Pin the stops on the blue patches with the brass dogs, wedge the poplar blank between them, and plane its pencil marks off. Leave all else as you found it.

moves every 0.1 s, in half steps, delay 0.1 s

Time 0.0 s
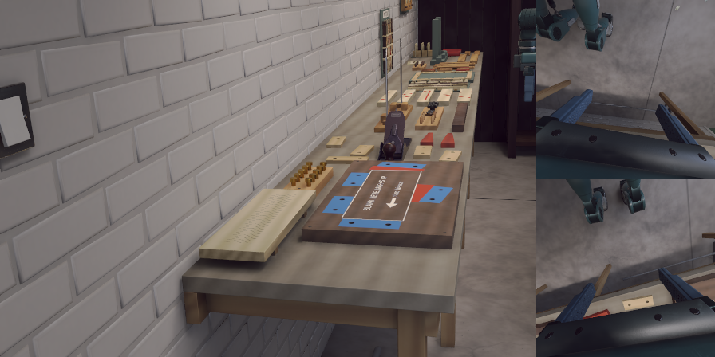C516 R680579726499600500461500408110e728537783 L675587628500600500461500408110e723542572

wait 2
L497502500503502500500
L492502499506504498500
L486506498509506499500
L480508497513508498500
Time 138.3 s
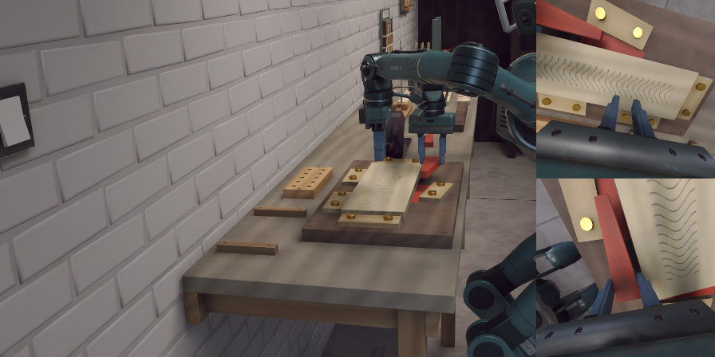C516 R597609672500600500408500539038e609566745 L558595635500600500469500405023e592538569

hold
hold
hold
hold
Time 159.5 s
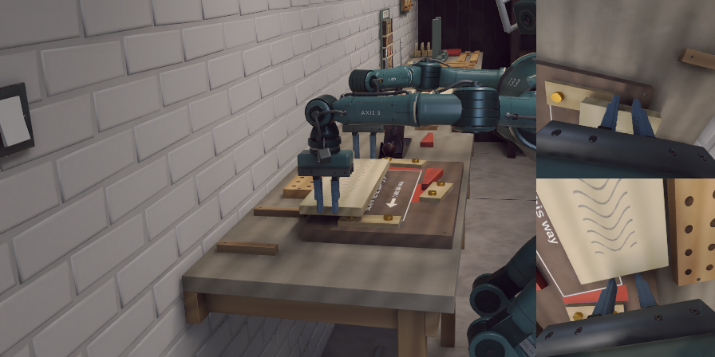C516 R557610696500600500405500531032e610562747 L522612589500600500405500531022e591556561

R496500483 L505498518498500501500
R494500477 L507498524
L507500527
R495500476 L507500527
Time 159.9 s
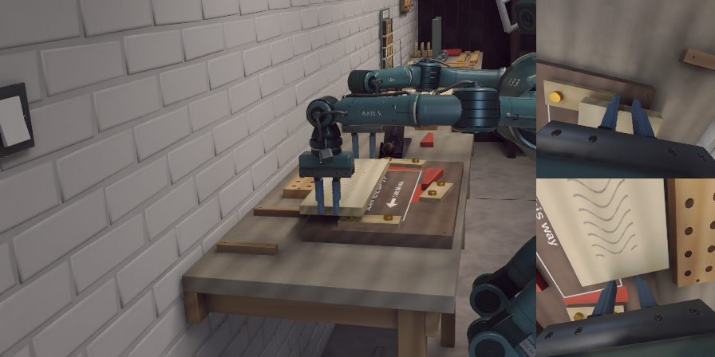C516 R556610696501600503405500531032e610562746 L522612590499600497405500530022e591556561

L507500527506502498500
hold
R497498475 L507498527
R500488476 L511488529
R509480479 L521478529
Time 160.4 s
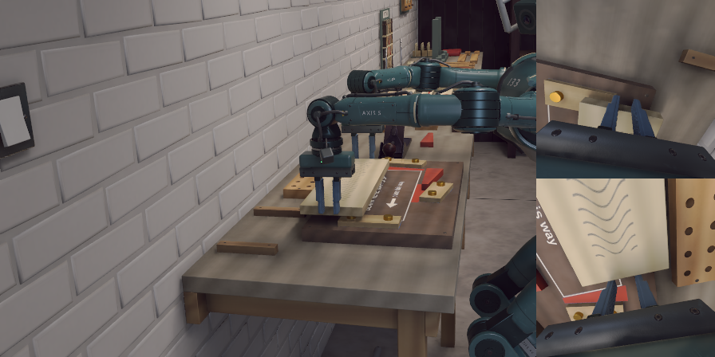C516 R556610696502600504405500530032e610562745 L523612590499600497405500530022e591555561

R535478480 L545478532e522490479
R560486484 L570486536
R574492487 L584492539
R575494488 L585494538
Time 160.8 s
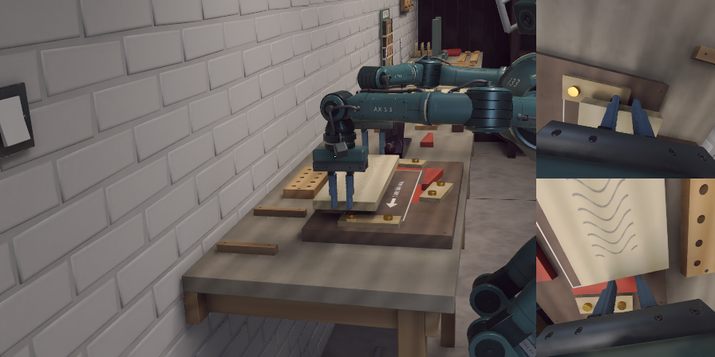C516 R567608698501600504405500530032e613561754 L534610592499600497405500530022e598556554

R570494488 L581494535
R561496486491500501500 L576494535
R537496483 L551494530
R514494478
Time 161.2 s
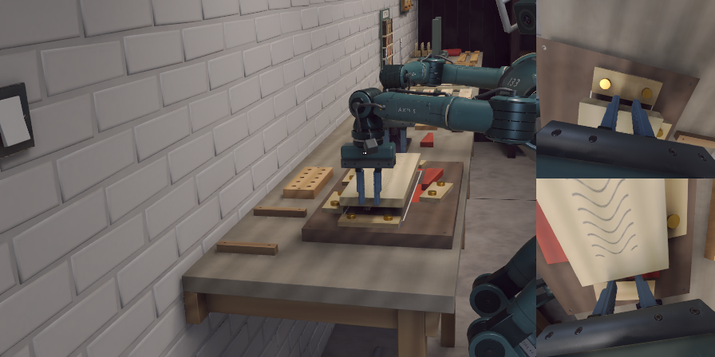C516 R580609700501600504405500530032e618561762 L547610594499600497405500530022e605559549

hold
L506496523507502500500
R495494476
hold
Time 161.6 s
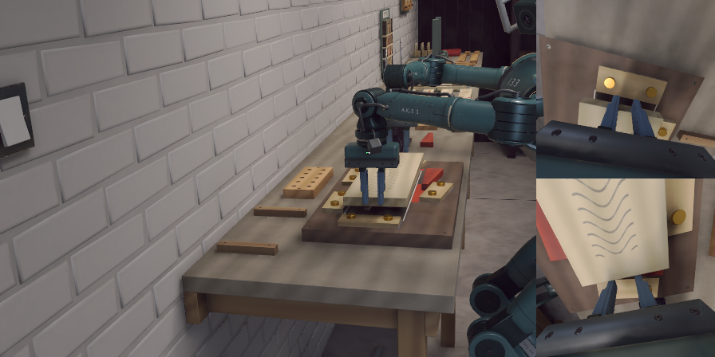C516 R580609700501600504405500530032e618561762 L547610594499600497405500530022e605559548

hold
R497508475 L507512524
R499522474 L505528524
R499528474 L505532524
R497522475 L506524523
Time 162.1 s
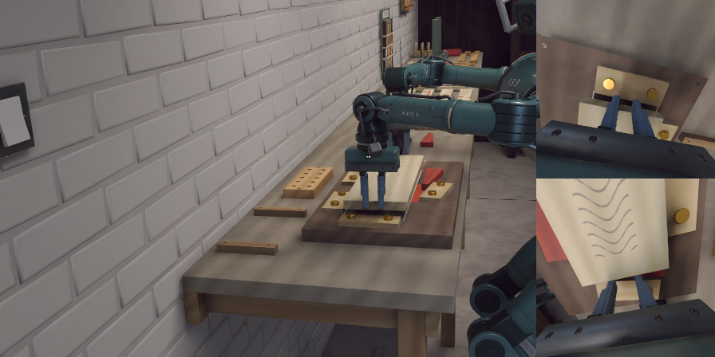C516 R581612700502600504405500530032e618563762 L547614594499600497405500530022e605560548

R493512476 L505512521
R490504475 L500502517
R488498476 L495500513
R491496480 L495500511506500498500
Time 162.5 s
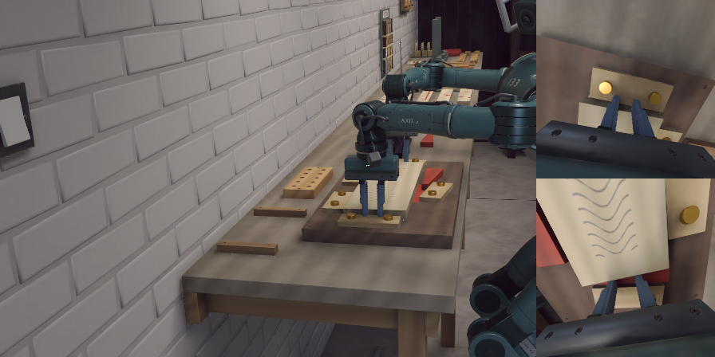C516 R580615700501600504405500530032e617565762 L546617594499600497405500531022e605561548

R492494486 L495498506
R496494491492500503500 L494498499
R500494500 L497498495
R506496508 L497498492
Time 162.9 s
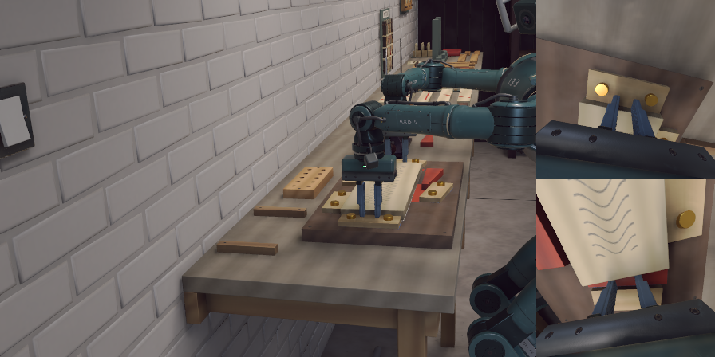C516 R579615699501600501405500530032e618565763 L545617593500600499405500531022e605561548

R504498509 L497498492
hold
hold
hold
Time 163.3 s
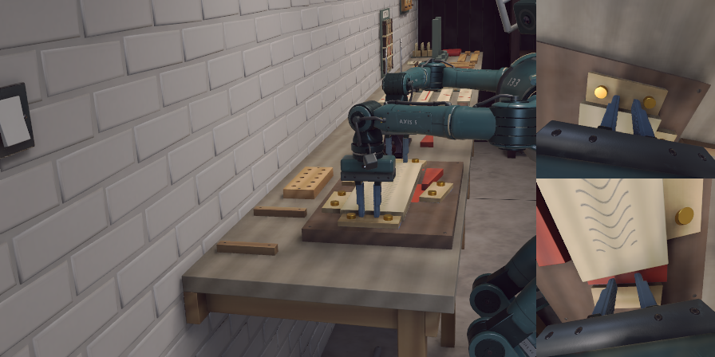C516 R580615700500600500405500530032e619565764 L544616592500600500405500531022e605561548

R503472500500500500518 L500480500e501486502
R511448495500498500500 L503464505e501484502
R546460475500490500500 L516466526
R586492452500480500500 L529484548
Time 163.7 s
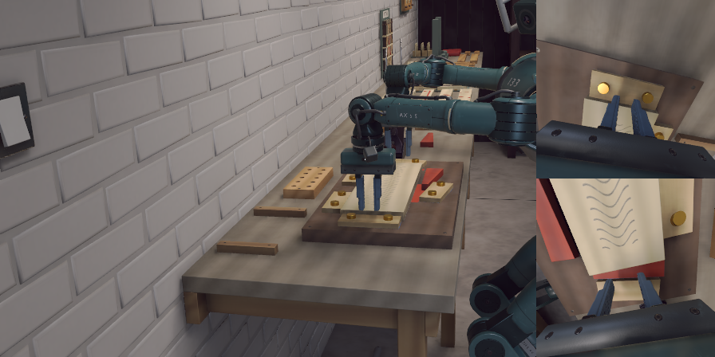C516 R584608698500600500404500528050e619561764 L546611594500600500405500530022e605559549

R608512441500474500500 L537496562
R609518440500474500500 L540500567
R596518449499478498500 L540502567
R578514457499482498500e485498476 L539502566
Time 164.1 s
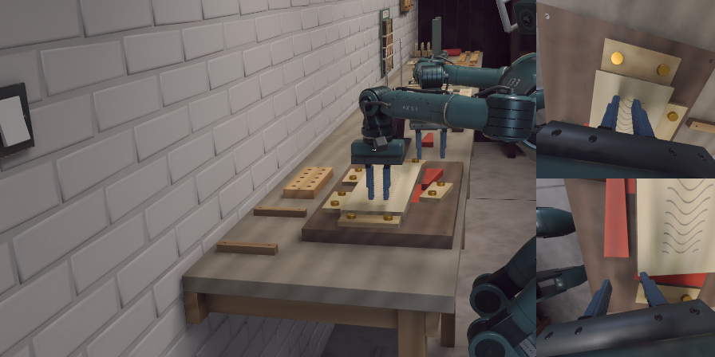C516 R607611685499600500400499509050e617562760 L555611609499600499405500530022e602557551

R544508476499490498500 L537500562
L531500554
L519502533e489486513
hold
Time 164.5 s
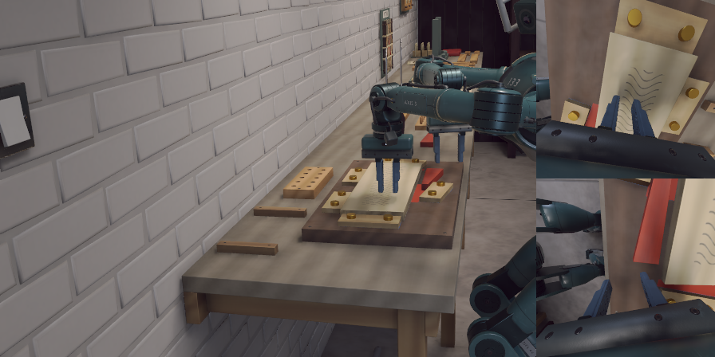C516 R611612684500600500400500506050e615562758 L560611618500600499405500530022e598554555

hold
hold
hold
R499524498500498500500 L500508500
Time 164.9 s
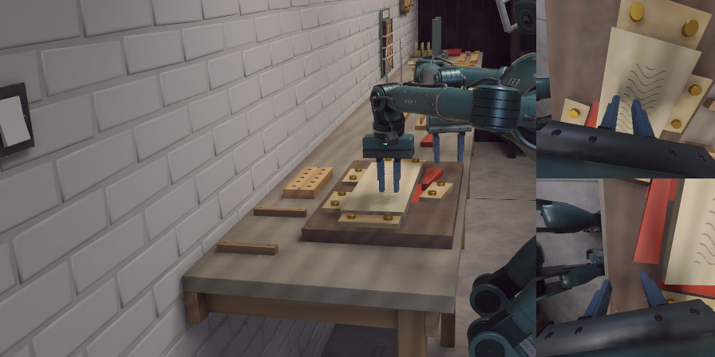C516 R611612683500600500400500506050e615562758 L560611619500600500405500530022e598554555

R498544494 L500514500
R489536478 L500516500
R481514462 L500512500
R476502453 L502510499
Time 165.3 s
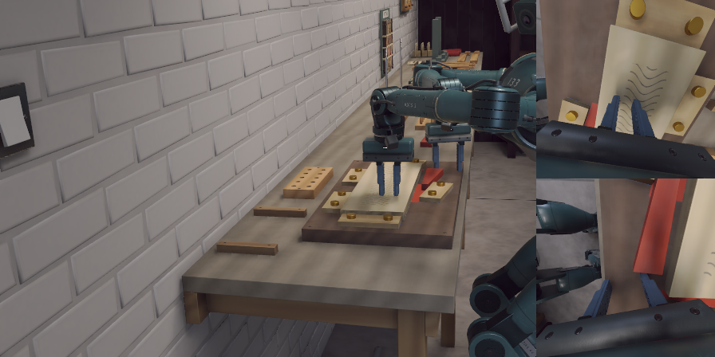C516 R609618679500600500400500505050e613565754 L560614619500600500405500530022e598555555

R475500454 L500510500
R475500454
R475500454
R476500453
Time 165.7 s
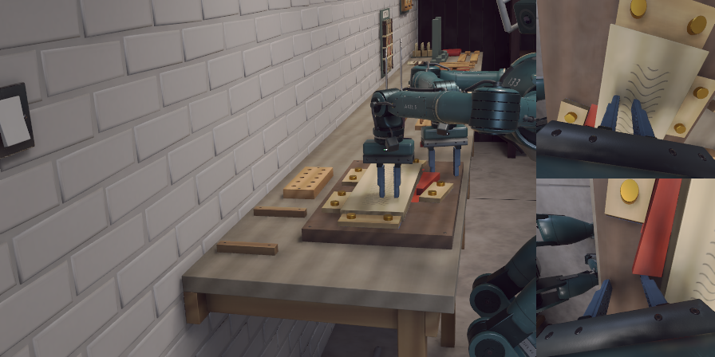C516 R604618670500600500400500505050e609565744 L560614619500600500405500530022e598555555

R476500456
R481500467
R488500479
R491500484
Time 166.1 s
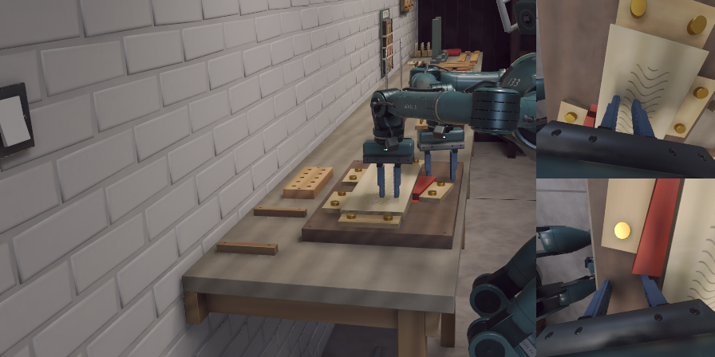C516 R600618662500600500400500505050e607565737 L560614619500600500405500530022e598555555

R492502486
R494502487
R494500487
R494500487
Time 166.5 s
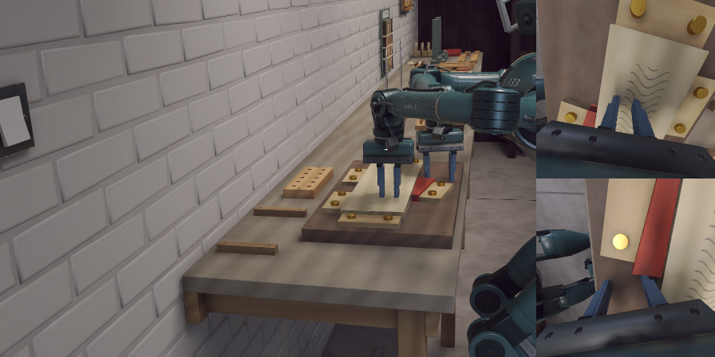C516 R598618659500600500400500505050e607565734 L560614619500600500405500530022e598555555

R494500487
R492502489
R494502487
R496500491
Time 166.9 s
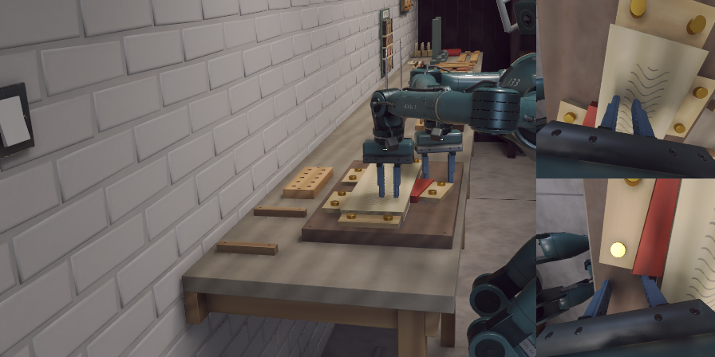C516 R597619657500600501400500506050e606565731 L560614619499600500405499530022e598555555

R501500504500500500500 L497498500500500500500
hold
hold
hold
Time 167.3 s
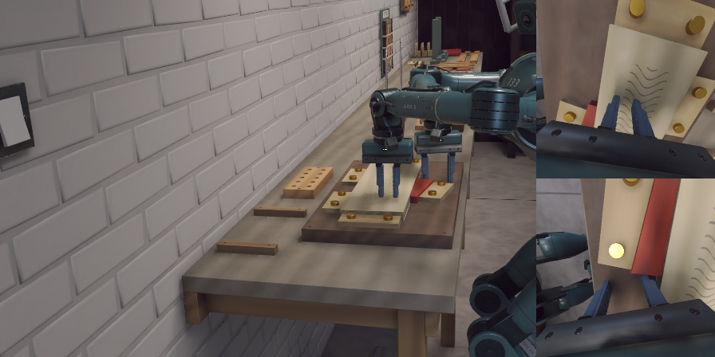C516 R597619658500600501400500506050e606565732 L559614619499600500405499530022e598555555

hold
L500500500
hold
R499500498
R498500494 L500502500
R497498492 L500504500
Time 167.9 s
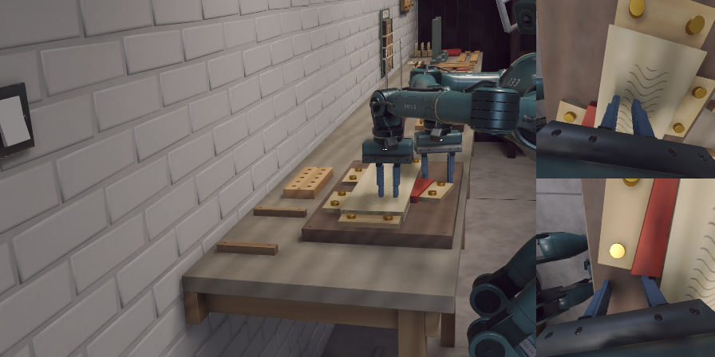C516 R597619658500600501400500506050e606565731 L559614619499600500405499530022e598555555

R496498491
R495498489498498501500
R495498486
R494498485
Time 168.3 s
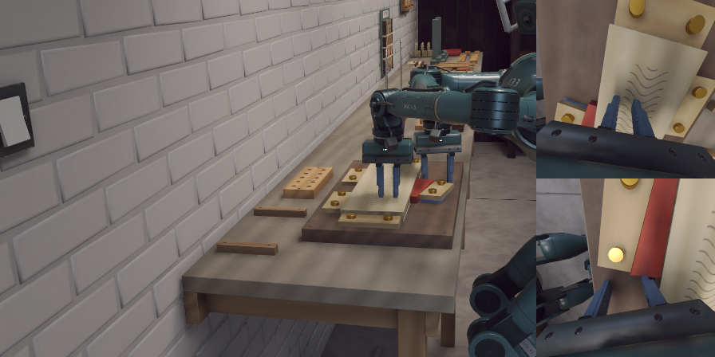C516 R597619657500600501400500506049e606565730 L559614619499600500405499530022e598555555

R492498481
R492500481
hold
R493500483
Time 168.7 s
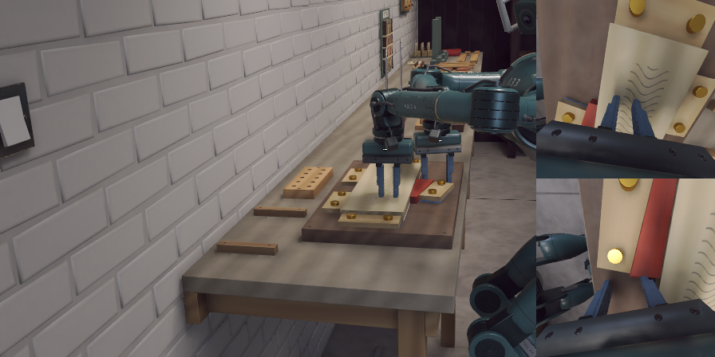C516 R596618657501600502400501507048e606565729 L560614619499600500405499530022e598555555

hold
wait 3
L498504494
hold
hold
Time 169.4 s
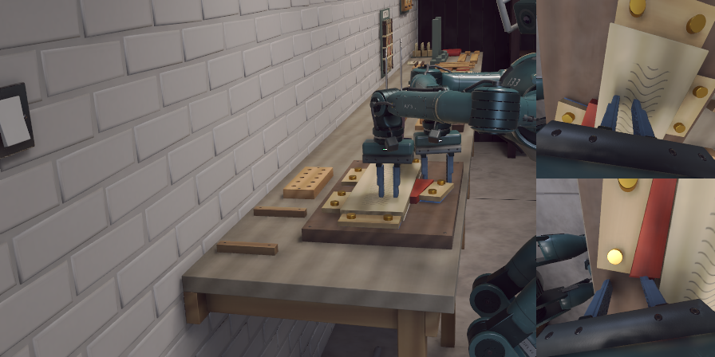C516 R596618656501600502400501507048e606565729 L560614619499600500405499530022e598555554

L498506497
hold
L498502497500500500526
L504490499504500499500
L515476504515500497500
L540478518536502492500
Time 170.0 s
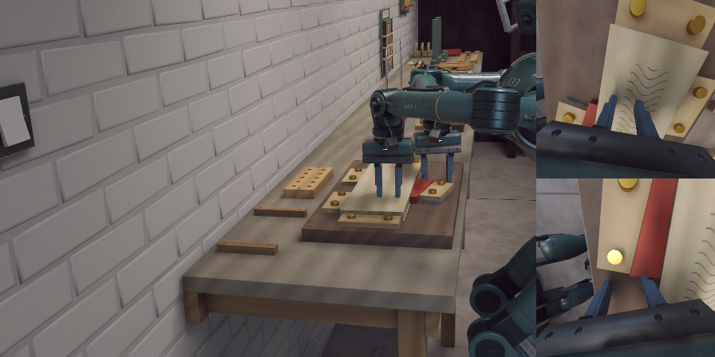C516 R596618656501600502400501507048e606565729 L560613619500600502405499530040e600556553

L564488531555502488500
L577496536564502484500
L574496536564502484500
L555504525548502488500
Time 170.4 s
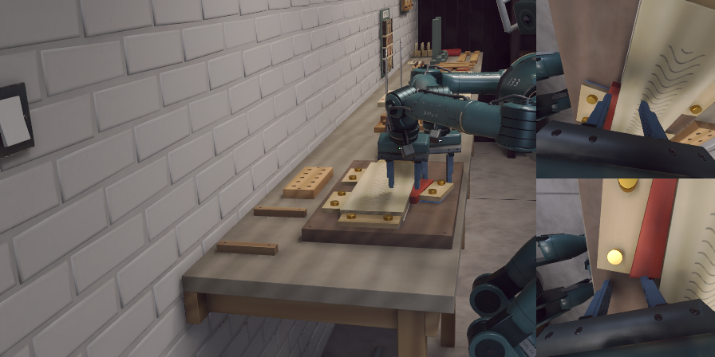C516 R596618656501600502400501507048e606565729 L574610626509592539405496531048e614566542

L532512514529502492500
L513516505514502495500
L504516502
L499514498
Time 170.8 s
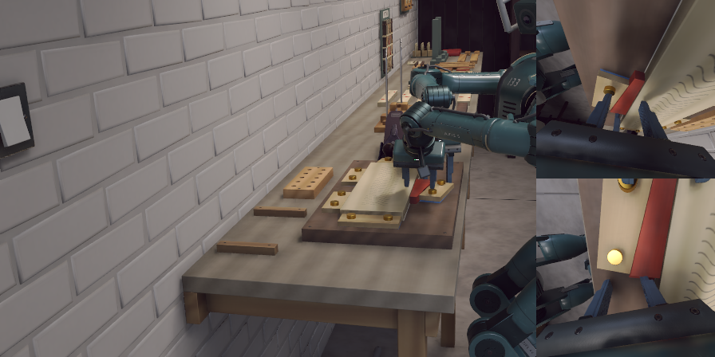C516 R596618656501600502400501507048e606565729 L580612629513582556405494531048e620570540

L499514498
L499518498
L499518498
L499518498
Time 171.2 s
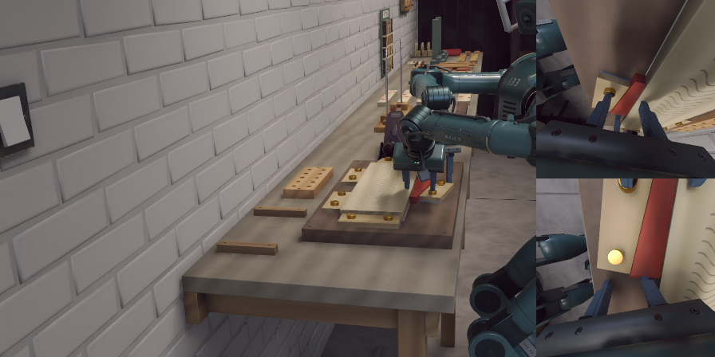C516 R596618656501600502400501507048e606565729 L580613629514582556405495531048e620570540

hold
hold
R492500481
R492500479
R490500475
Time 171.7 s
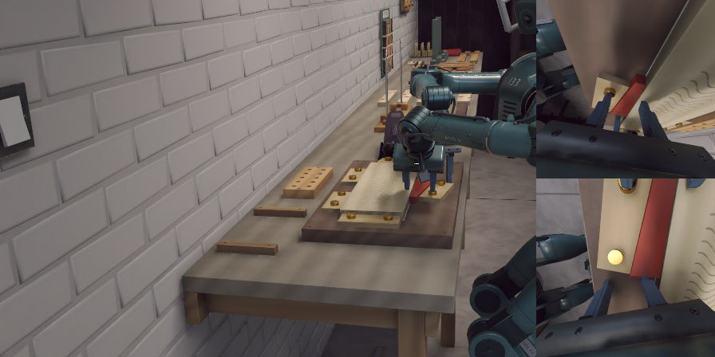C516 R596618656501600502400501507048e606565728 L580613629514581556405495531048e619570540

R489500474
hold
hold
hold
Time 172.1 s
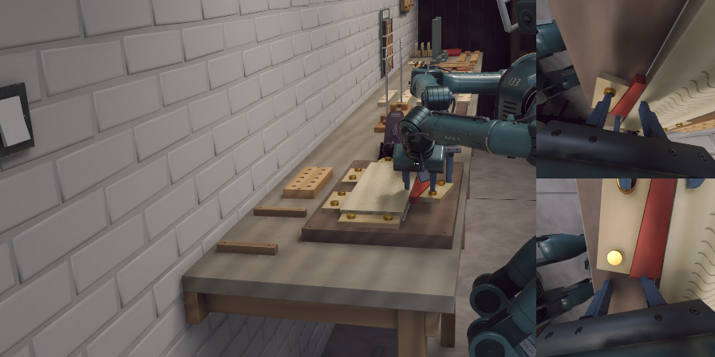C516 R596618656501600503400501508047e606565728 L580613629514582556405495531048e619570540

R500498493491494501513
R507492510
R508462521
R505434535
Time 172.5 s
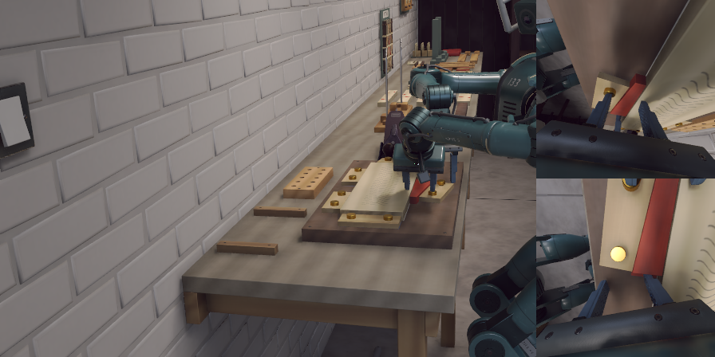C516 R597615658500600500400500506060e606564732 L580613629514581557405495531048e619570540

R512446570500500500500
R519478607500504500500 L498512497
R522498629500508500500 L499496498
R523502633500508500500 L503482505
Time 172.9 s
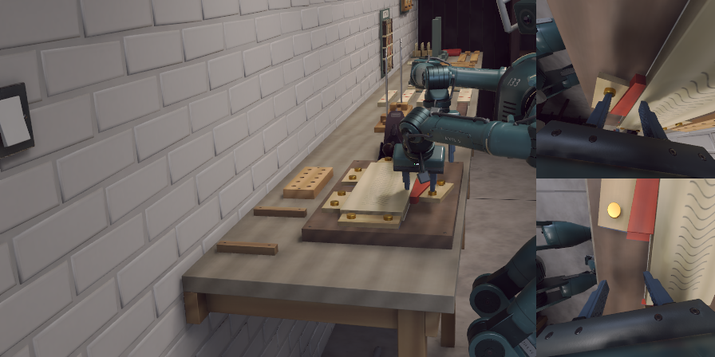C516 R601608678499600499400500509060e612561751 L580613629514581556405495531048e620570540

R524502635502508499500 L516478530
R526502634502506499500 L532486556
R526504634500508497500 L539494568
R526504634500508497500 L540498570e456472524
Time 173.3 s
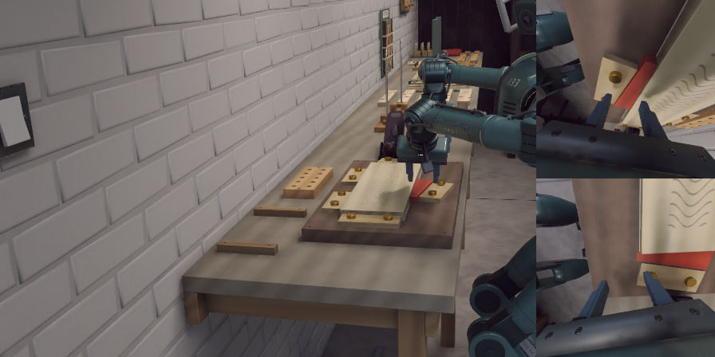C516 R606609706500600499401500514060e629564777 L585610639513582556405495531048e614567542

R525504632502508499500 L530508552e465474520
R523504633502506499500 L516516530
R523502633502508499500 L506518513
R523502633500508500500 L502514503
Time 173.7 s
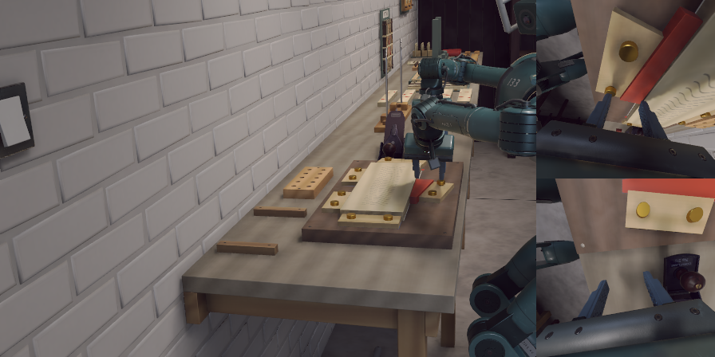C516 R611609733500600499402500519060e655567793 L590612646513582556405495531048e608563546

R525502632501508502500 L500512500
R523504633503508500500 L500514500
R523502633502508499500 L500514500
R523502633502506499500 L500516500
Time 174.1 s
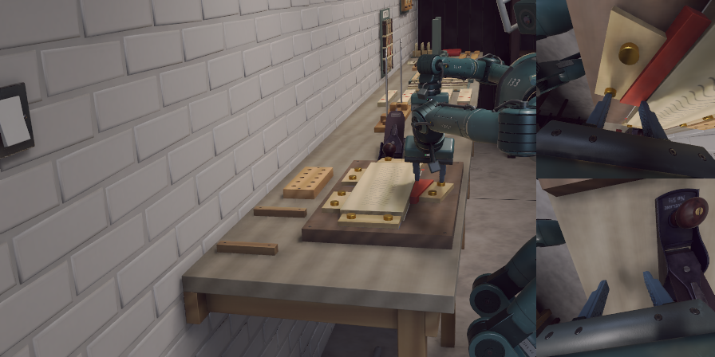C516 R617609765500600499403500526060e680569799 L590613646514582556405495531048e608564546

R524504630502506499500 L500518500
R522504631502508499500
R520502625502508499500
R517502608
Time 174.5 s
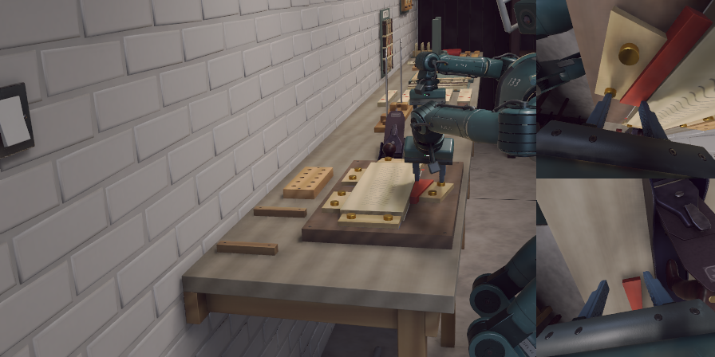C516 R622610788500600499405500530060e694569798 L590613646514581556405495531048e608564546

R511500564501502502500
R502500523
R498500501
R496502498502500499500
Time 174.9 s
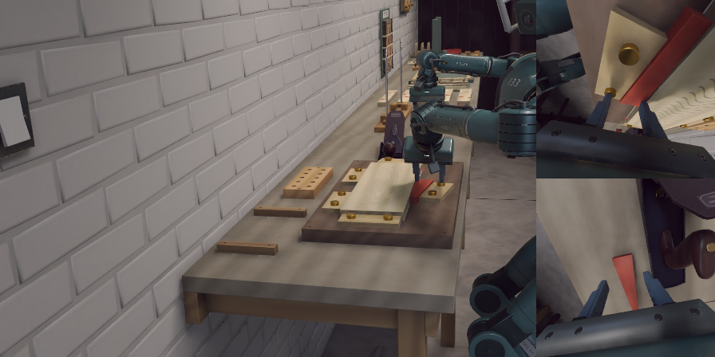C516 R623610797499600499405499531060e697569797 L590613646515581556405496531048e608564546

hold
R499500498
hold
hold
hold
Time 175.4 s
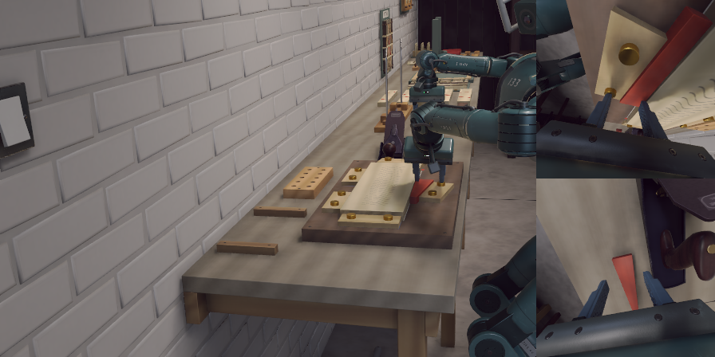C516 R623610797500600500405500531060e697570797 L590613646515581556405496531048e608564546

hold
R497500500
R496500501
hold
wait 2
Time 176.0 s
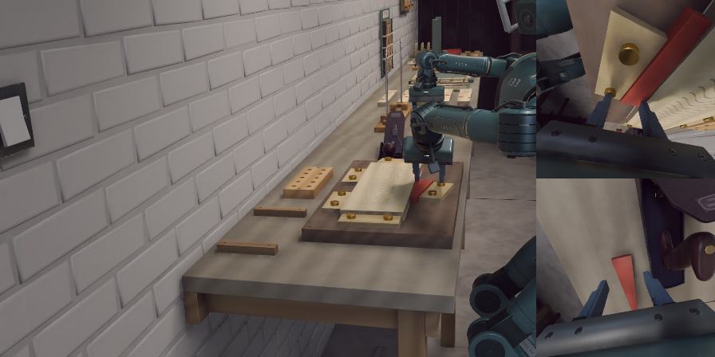C516 R623610797500600500405500531060e696570798 L590613646515581556405496531048e608564546

R500518500
R502538499
R500556497
R499560498
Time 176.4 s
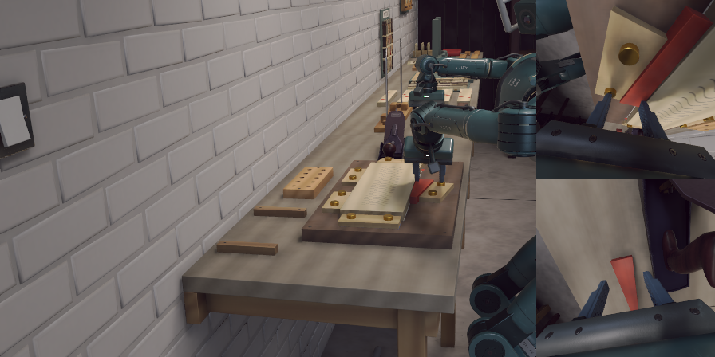C516 R623617796500600500405500531060e697570797 L590613646515581556405496531048e608564546

R500552500
R500536500
R499518498
hold
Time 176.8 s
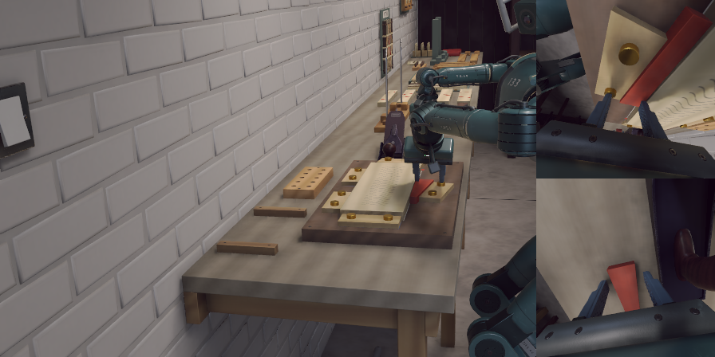C516 R623625796500600500405500531060e698571797 L590613646515581556405496531048e608564546

hold
hold
R498500501499500498468
hold
hold
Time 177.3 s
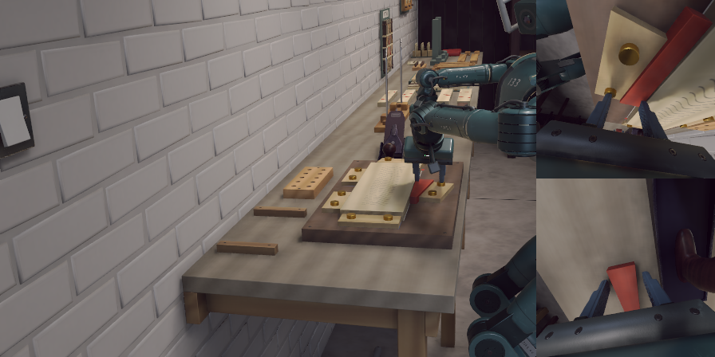C516 R623625796500600499405500531048e698571797 L590613646515581556405496531048e608564546

hold
hold
hold
R500482500 L500504500
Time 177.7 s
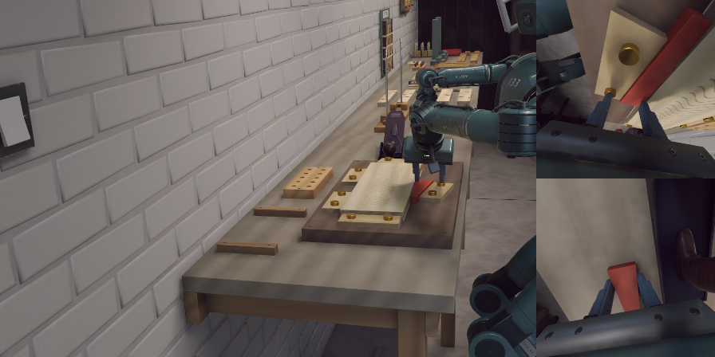C516 R623625796500600499405500531039e698571797 L590613646515581556405496531048e608564546

R500448500 L500480500
R499414488500504500500 L497466507497490502500
R500396468500510500500 L493468517492470499500
R497410433500522500500e477486502 L491486526487454495500
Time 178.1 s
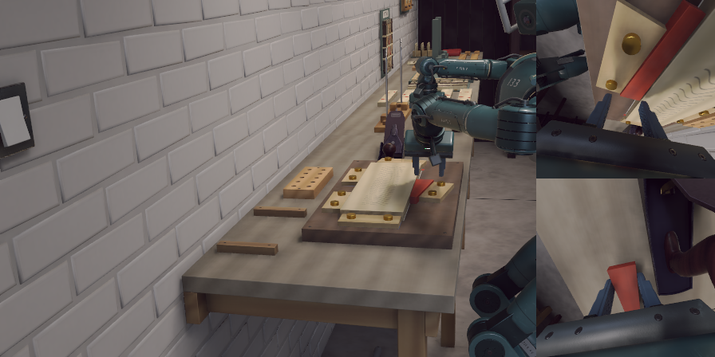C516 R623609793500600499406500534039e696570798 L589608648509583555402497522048e607562547

R492440398502538499500 L491496529485446493500
R478468376502550499500 L491500529487444492500
R462482370500556500500e418484502 L489500530487444492500
R447490373497558500500 L489500530484444492500
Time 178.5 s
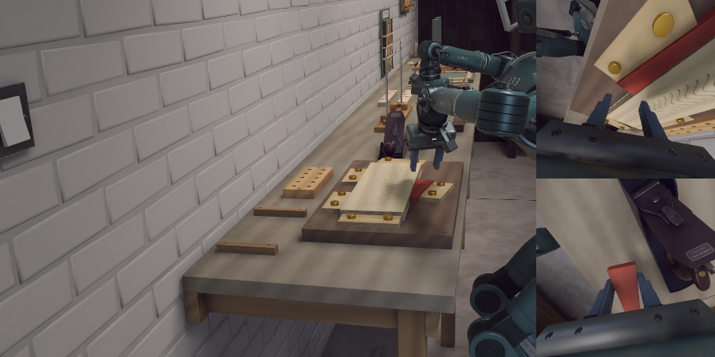C516 R619600770500600501422500562039e684567799 L587608654494588546401502483048e599553554

R433496381498560501500 L491500529484444492500e456442566
R419506386498562501500 L491500529484444492500e459438570
R412510393500562500500 L492500527485446493500e464444577
R404514396500562500500 L495500528487446492500e469448581
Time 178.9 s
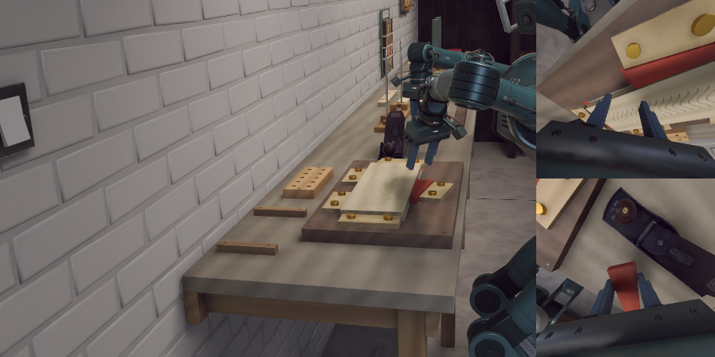C516 R601601744501600500460500592039e658564794 L585607661482594529419503442048e590541570

R401516401501560502500 L494500526486444490500
R397518406500560503500 L494500526484444492500
R395520410500560503500 L495498528484446492500
R393522414498560501500 L497498527485446493500
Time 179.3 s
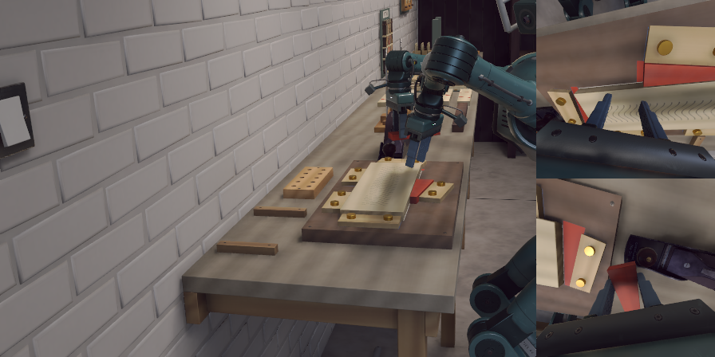C516 R582604726500600500497500600039e633562780 L584607666480597513444499417048e585532588

R389524417501558502500 L497500524487448492500
R398526428501554502500 L499500520490460493500e499480557
R414522444501544502500 L500500510495480496500e502488530
R441516466500528503500
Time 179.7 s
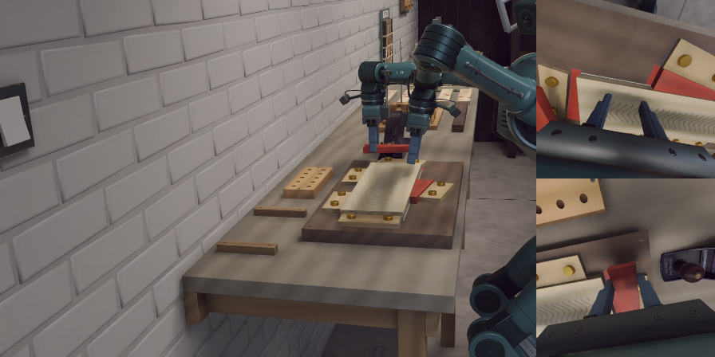C516 R560608710501600500536499593039e617563760 L583607669482598500469494405048e584528599

R471508486500514503500
hold
hold
R498500501
